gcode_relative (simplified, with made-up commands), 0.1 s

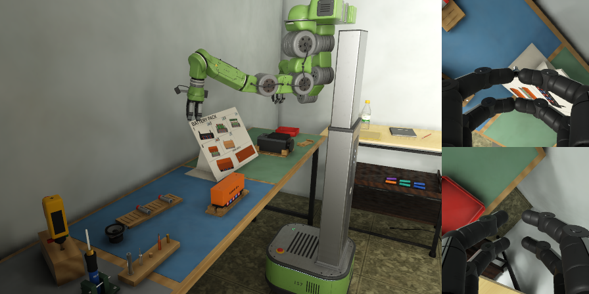R 419 -484 216, 26 -21 -94, 72 -61 34, 14, tips 18 -15 147, 18 15 146, -18 15 147, -18 -15 147. L 427 532 290, 19 0 -98, 65 -75 13, 3, tips 18 10 131, 18 -9 131, -18 -7 130, -18 6 130. Base. Camera -357 1649 599, 48 -82 -30, -87 -50 -2

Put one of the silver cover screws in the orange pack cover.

T1 G91 G1 X0.0 Y0.0 Z0.0 A0.0 B0.0 C0.0 S14.7
T2 G91 G1 X-15.0 Y19.7 Z-9.2 A-0.8 B0.7 C4.7 S0.0
